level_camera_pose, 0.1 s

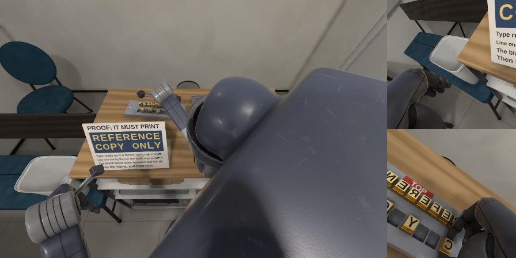R -120 604 551, -3 100 -4, 11 5 99, 13, tips 15 27 124, 15 67 125, 6 44 67, -10 41 60, -22 40 54. L -352 542 108, 0 100 0, 88 0 -47, 96, tips 15 12 123, 21 -106 124, 4 -106 125, -13 -107 122, -28 -104 102. Base. Head -62 54. Camera 639, 0 81 59, 100 0 0
R470651388497600496511505599013t500500500i500500500m500500500r500500500l500500500 L412636277500600500588500453096t500500500i500500500m500500500r500500500l500500500 B500500500 E500500

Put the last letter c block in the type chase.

R470650388497600496511505599015i500503500 E501500
